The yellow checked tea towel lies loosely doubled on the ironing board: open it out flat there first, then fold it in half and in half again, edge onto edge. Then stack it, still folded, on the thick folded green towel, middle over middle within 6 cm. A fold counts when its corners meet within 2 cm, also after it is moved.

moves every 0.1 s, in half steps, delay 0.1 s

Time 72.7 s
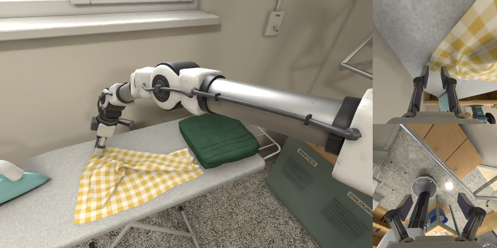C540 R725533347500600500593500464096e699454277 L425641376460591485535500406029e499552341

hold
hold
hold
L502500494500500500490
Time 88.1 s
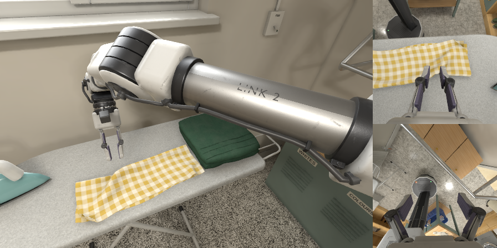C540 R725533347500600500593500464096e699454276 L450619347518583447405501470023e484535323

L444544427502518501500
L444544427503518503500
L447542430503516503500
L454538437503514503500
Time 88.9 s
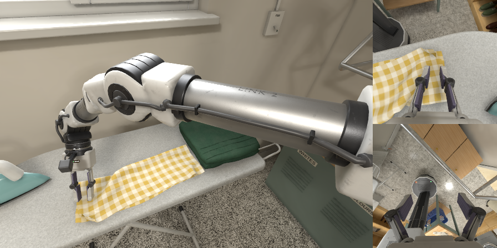C540 R725533347500600500593500464096e699455277 L432637325507584446401500488023e484543323

L501522498
hold
hold
hold
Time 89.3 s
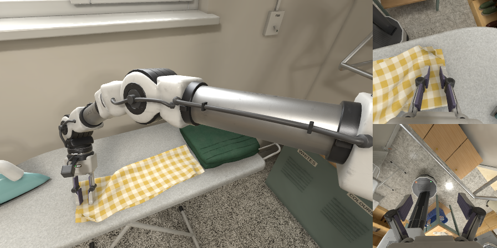C540 R725533347500600500593500464096e699455277 L432641325506584447401500488023e488550327

L503500497500500500500
hold
hold
L494496500500498500504
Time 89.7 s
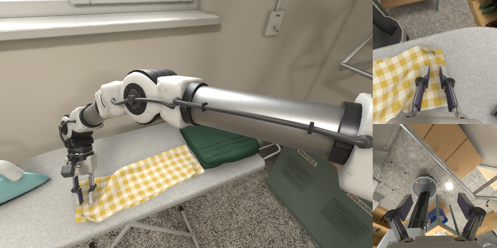C540 R725533347500600500593500464096e699455277 L432641325506584447401500489023e488551327

L485496505
L476494506500498503500
L482498508502500501500e503580463
L496502505501502498500e499564462
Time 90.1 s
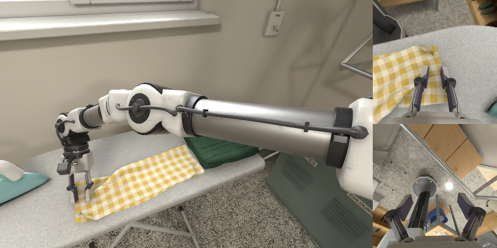C540 R725533347500600500593500464096e699455277 L428640327506584446401499487027e489558327

L507502498
L507482498501498498500e501478514
L507464498500494500500e498440533
L508448499500492500500
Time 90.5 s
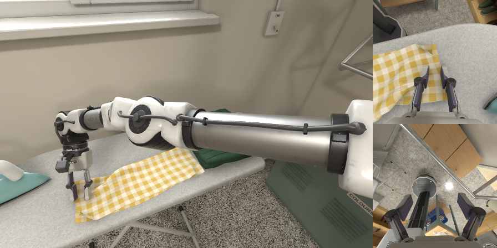C540 R725533347500600500593500464096e699455277 L428639328507584447401500488027e489565323

L516448506498492499500
L530452518498490499500
L539458528497490500500
L551458539497490500500
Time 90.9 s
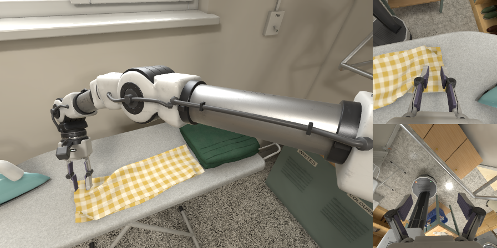C540 R725533347500600500593500464096e699454277 L431630331511584447402500481027e487549327

L560454550497488500500
L569454558498486499500
L572452560498486499500
L574450562498484499500
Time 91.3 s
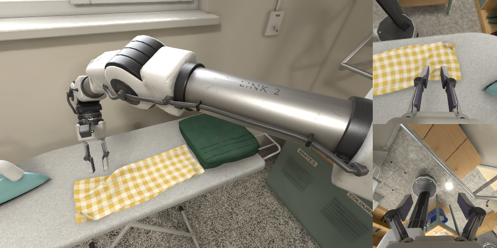C540 R725533347500600500593500464096e699455277 L443622343515583447404500473027e485538325

L572450560498484499500
L574450562498484499500
L574452559497486497500
L561458548497488497500
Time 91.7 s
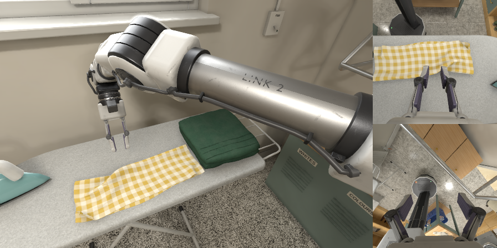C540 R725533347500600500593500464096e699454277 L457612357520583447407500463027e487532327

L536476523498492499500
hold
hold
hold
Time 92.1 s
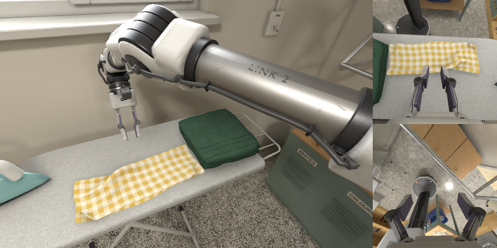C540 R725533347500600500593500464096e699454276 L463609362523582447409499459027e490529331

L514536472501498498529
L525574453
L531592440500498500500
L527590441500496500500
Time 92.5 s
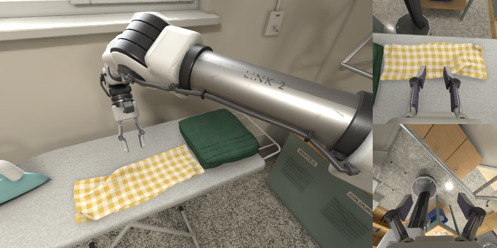C540 R725533347500600500593500464096e699454276 L465619356524582448409500458052e487531328

L522578450
L516564463
L511550481
L506542490
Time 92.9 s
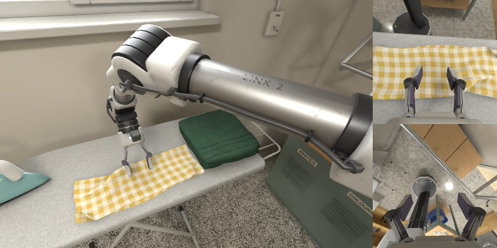C540 R725533347500600500593500464096e699454277 L469635348525581448410500457056e487535328

L504538495
L501536496
L501522496
hold
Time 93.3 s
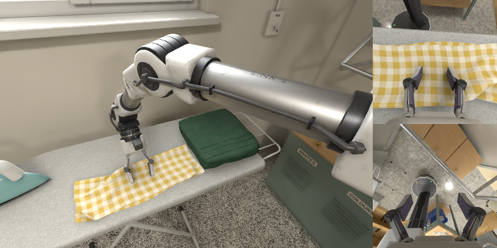C540 R726533347500600500593500464096e699454277 L470641347525581447410500457057e493540336

L500516497
hold
hold
L500514497502498501490
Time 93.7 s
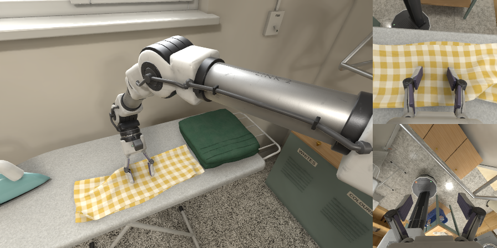C540 R726533347500600500593500464096e699454277 L470641347525581448410500457058e494541338

L500514497502498501490
L500514497503500500490
L498516496502500501490
L498516496500500500490
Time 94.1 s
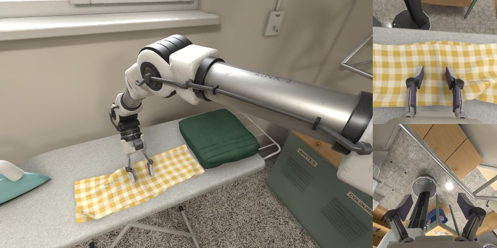C540 R726533347500600500593500464096e699455277 L470641347525582448410501457048e494541337

L500516494500500500490
L498516493502500501490
L500518494502500501490
L500518494502500501490
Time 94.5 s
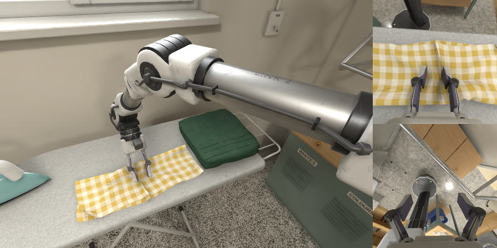C540 R726533347500600500593500464096e699455277 L470641348525582448410500457033e494540337

L500518494500500500490
L500518494500500500490
L500518494502500501490
L500518494502500501490
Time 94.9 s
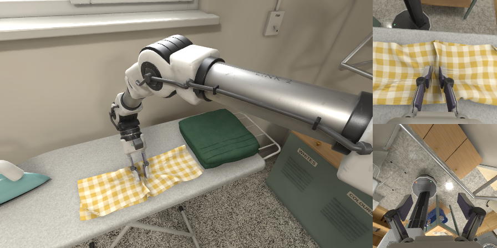C540 R726533347500600500593500464096e699455277 L470641348525581448410500457017e494541337

L497518495502500501494
L497518495500500500494
hold
L500518494502500501500
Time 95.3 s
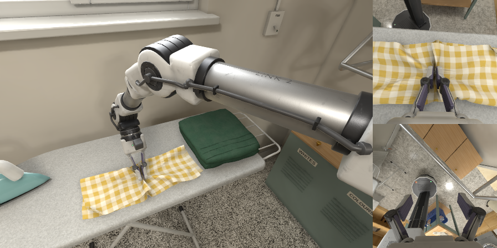C540 R726533347500600500593500464096e699455277 L470641348526581448410501457006e494541337

hold
L498518493502500501490
hold
hold
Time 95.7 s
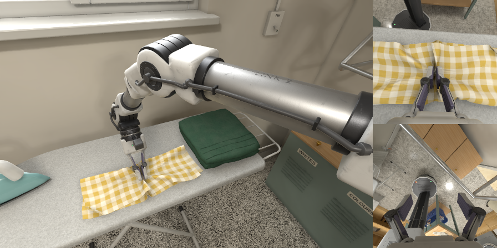C540 R726533347500600500593500464096e699455277 L470641347525582448410500457004e494540337

hold
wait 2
L496492499
L493466505500500500500
L491444508
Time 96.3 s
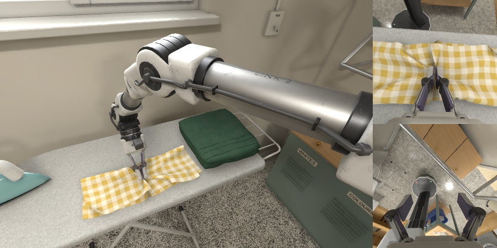C540 R726533347500600500593500464096e699455277 L470640348525582448410500457003e493540336

L491430508498500499500
L485420505
L473414506498502499500
L457412507
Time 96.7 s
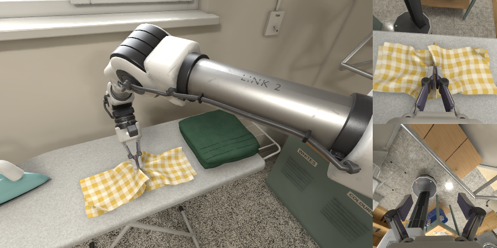C540 R725533347500600500593500464096e699454276 L466629351525582448410501457003e486534327

L444410510500502500500
L441410510503502503500
L444408510505502504500
L455410509506502505500
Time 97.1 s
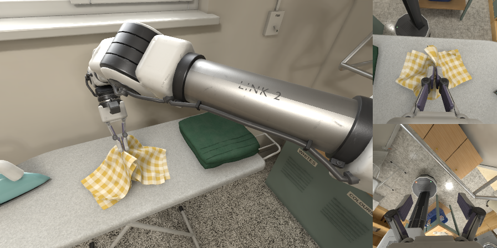C540 R725533347500600500593500464096e699454277 L456612354525582449409502458003e484533323

L467410514506502505500
L479412518506502505500
L487418521506502505500
L495448512
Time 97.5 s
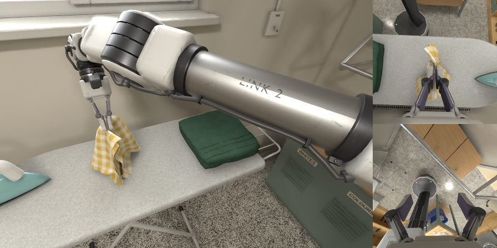C540 R725533347500600500593500464096e699454276 L447594358522586453409501459003e486529325

L500478500
hold
hold
hold
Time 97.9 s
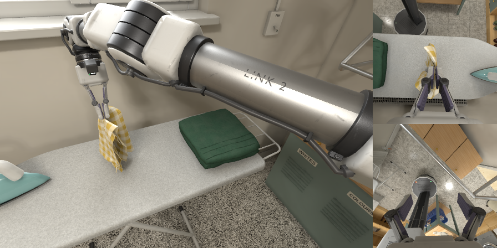C540 R725533347500600500593500464096e699454276 L446588361521587454409500459003e487527327

hold
hold
L507496492
hold
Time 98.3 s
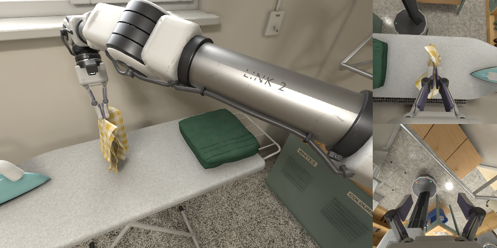C540 R725533347500600500593500464096e699454276 L446588361521587454409500459003e487527327

hold
hold
L505498494
hold
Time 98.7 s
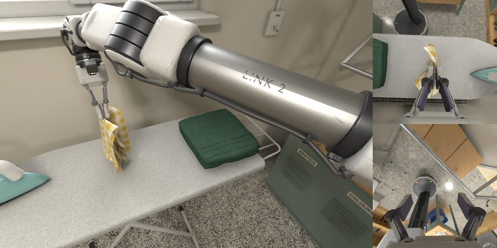C540 R725533347500600500593500464096e699454276 L446588360521587454409500459003e486526326

hold
hold
hold
hold
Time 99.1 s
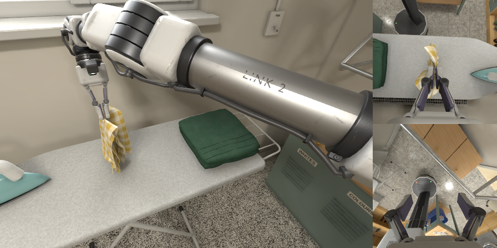C540 R725533347500600500593500464096e699454276 L446588360521586454409500459003e487526326

hold
hold
hold
hold
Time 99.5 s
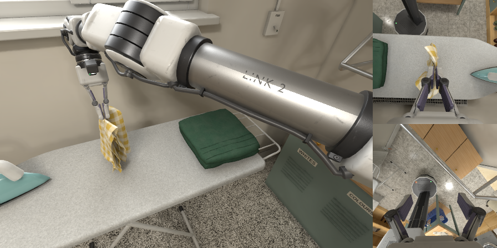C540 R725533347500600500593500464096e699454276 L446588360521587454409500459003e487526326

hold
hold
hold
hold
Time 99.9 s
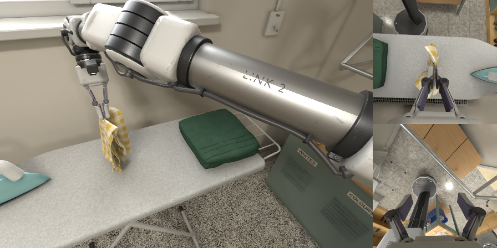C540 R725533347500600500593500464096e699454276 L446588360521587454409500459003e487526326

hold
hold
hold
hold
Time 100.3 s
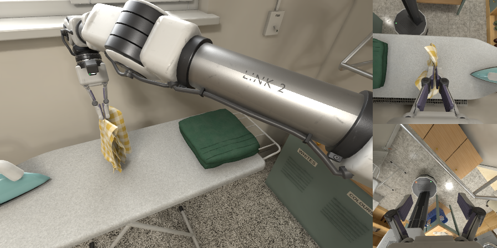C540 R725533347500600500593500464096e699454276 L446588360521587454409500459003e487526326

hold
hold
L530516505499500504500
L558534516498500509500
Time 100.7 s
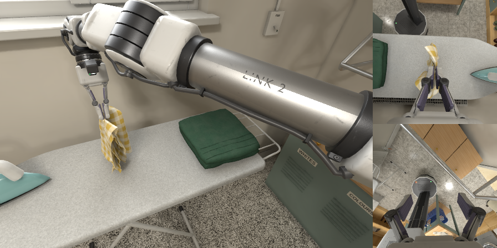C540 R725533347500600500593500464096e699454276 L446588360521587454409500459003e487526326

L571548522496500510500
L570552524496500510500
L570558524496500510500
L567558524496498510500
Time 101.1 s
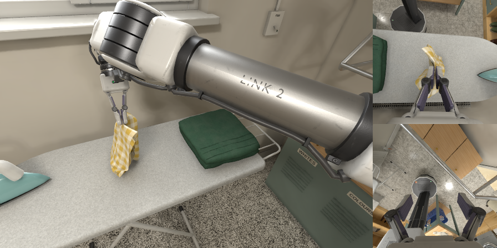C540 R725533347500600500593500464096e699454277 L458597365514586451409492460003e486526325

L567560524496498510500
L566560525498498511500
L566562525498500511500
L566560525498500511500
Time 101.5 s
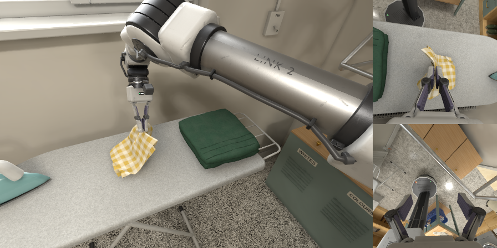C540 R725533347500600500593500464096e699454276 L472610371508585448410483460003e494523336

L566560525496500510500
L563560525496500510500
L555552522498500509500
L548546518501500508500
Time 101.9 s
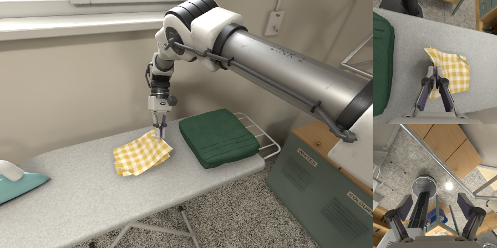C540 R725533347500600500593500464096e699454276 L485623377501583445412475461003e508527350

L542540516499500507500
L541538514499500507500
L541538514499500507500
L539536513498498506500
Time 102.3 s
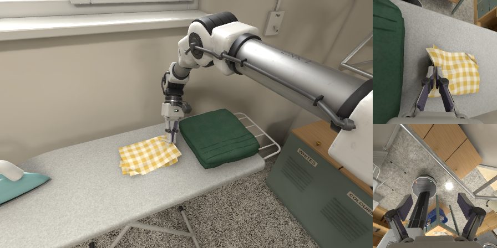C540 R725533347500600500593500464096e699454276 L494632381496582443413469461003e519534358

L525522508499498504500
hold
hold
hold
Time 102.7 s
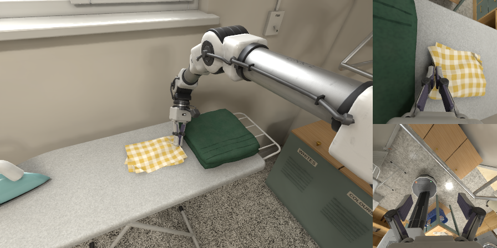C540 R725533348500600500593500464096e699454276 L499638384494581442414466461003e525540361

hold
hold
L498498499
hold
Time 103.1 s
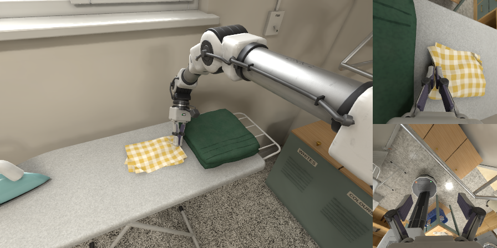C540 R725533347500600500593500464096e699454276 L499638383494582443414466461003e525539361

L498496499
hold
hold
hold
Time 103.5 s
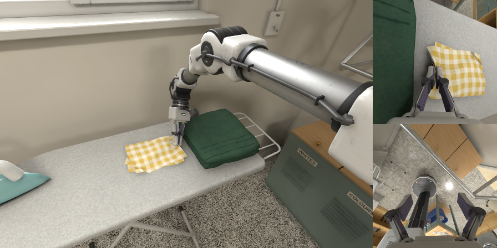C540 R725533347500600500593500464096e699454276 L498638384494582442414466461003e525540361

L505470497
L513442498501502498500
L529426504502502494500
L547428509501500493500
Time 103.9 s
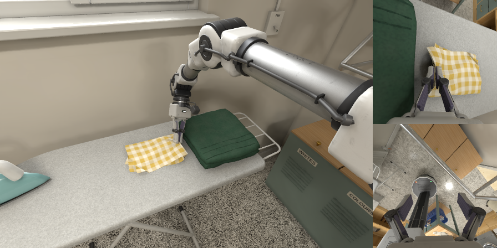C540 R725533348500600500593500464096e699454276 L499633384494582443414467461003e523534360

L565438517500498494500
L577450524501500496500
L589470529502500494500
L596486530502500494500
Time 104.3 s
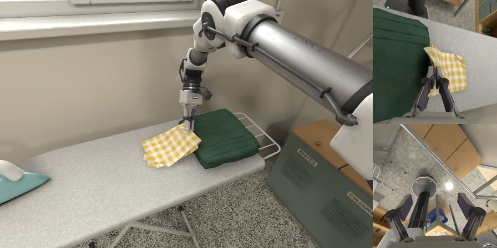C540 R725533347500600500593500464096e699454276 L511620388497583444413471461003e525522360

L598498530502498491500
L598502530502498491500
L598502530504500493500
L596502530504500493500
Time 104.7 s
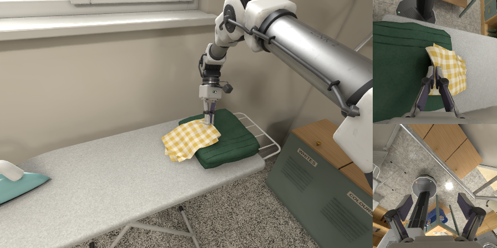C540 R725533347500600500593500464096e699454276 L531619395501584445412475461003e537522365

L585506527504500493500
L572512523
L559516517502498494500
L553518515
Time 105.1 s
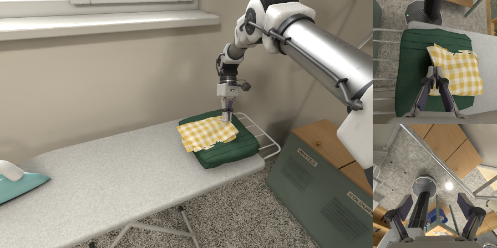C540 R725533347500600500593500464096e699454276 L548621401503585447411479461003e550525368

L549518514504500495500
L546518511
L530512505503500497500
hold
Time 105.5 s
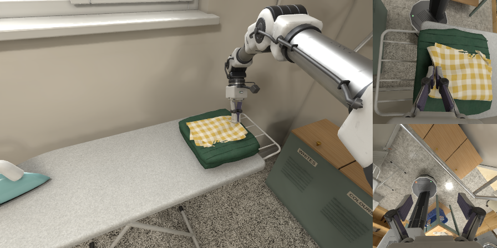C540 R725533347500600500593500464096e698454276 L558625405506585448410482460003e557530370

hold
L500496497
hold
hold
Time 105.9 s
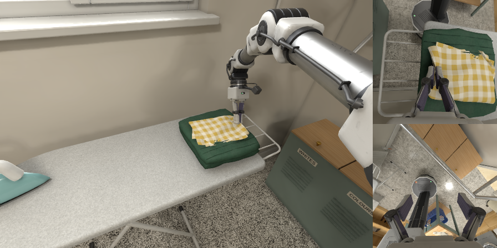C540 R725533347500600500593500464096e698454276 L559625405507585448410483460003e558531370

hold
L501498496500500500530
hold
hold
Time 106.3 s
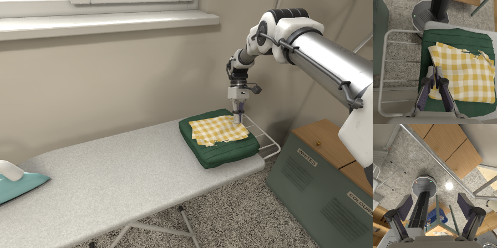C540 R725533347500600500593500464096e698454276 L560626405507585448410483460006e558531370

hold
hold
hold
L504478498501500498500
L510448504505500497500
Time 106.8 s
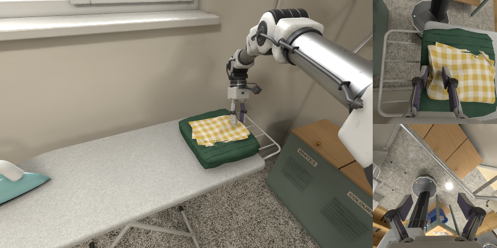C540 R725533347500600500593500464096e698454276 L559626405507585448410483460033e558531370

L498426506509500492500
L465424507511500491500
L434434506511500491500
L416446509511500491500
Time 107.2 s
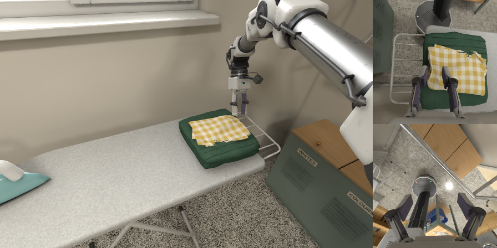C540 R725533347500600500593500464096e698454276 L558614407511588453409489459033e553519368

L409452511509500492500
L407454509509502492500
L429464505510502495500
L466480500
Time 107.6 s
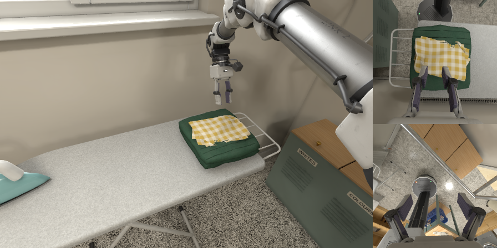C540 R725533347500600500593500464096e699454276 L539603410517590460409498459033e538514363

hold
L503496497499500502500
hold
hold
